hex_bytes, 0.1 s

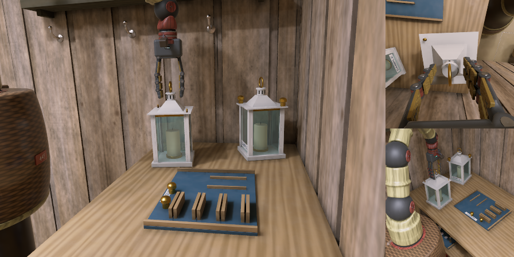R -82 108 1065, 0 100 -1, -100 0 6, 60. Base. Camera 365, -1 22 97, 100 4 0

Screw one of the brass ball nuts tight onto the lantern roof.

7FD7FC7A48008008008B7800800800
